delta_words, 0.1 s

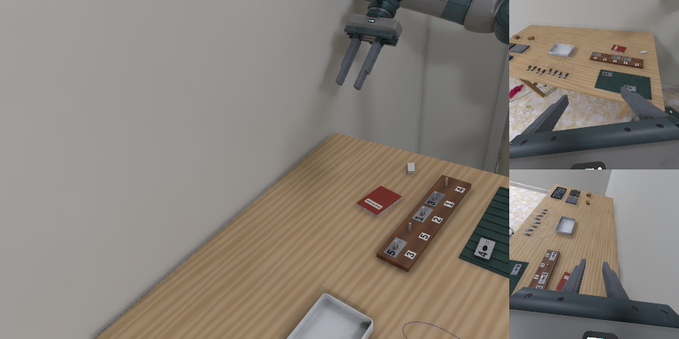R 167 412 911, -54 68 -50, -73 -8 68, 40. L 613 515 436, -69 66 28, 34 -4 94, 128. Camera 1550, -10 57 82, 98 18 0

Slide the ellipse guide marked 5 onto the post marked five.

R right 3 down 24 near 30 tipaway 2 tipright 2 L right 1 away 1 tipaway 0
